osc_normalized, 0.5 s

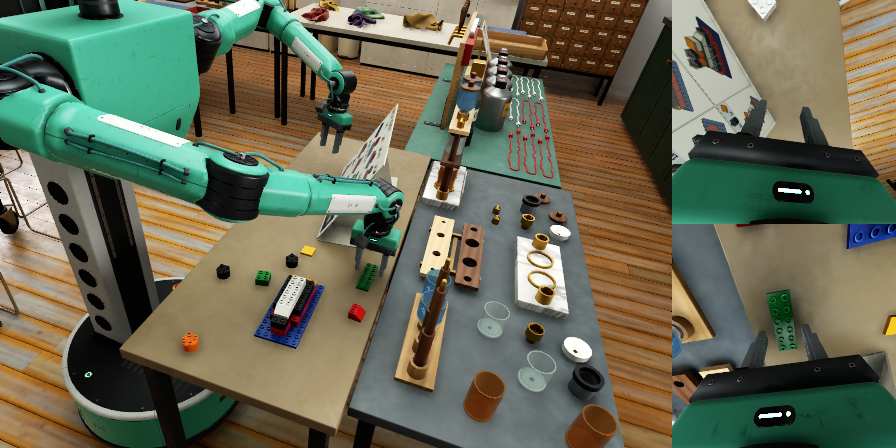R 642 122 748, -1 -1 -100, -100 -7 1, 50. L 348 531 833, -8 -11 -99, -91 41 3, 50. Base. Camera 824 -684 1475, -27 76 -59, 92 38 8

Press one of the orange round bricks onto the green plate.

[0.000, 0.000, 0.000, 0.000, 0.000, 0.000, 0.08, -0.057, 0.754, -0.013, -0.047, 0.000, -0.144, 0.08, 0.000, 0.000, 0.000]
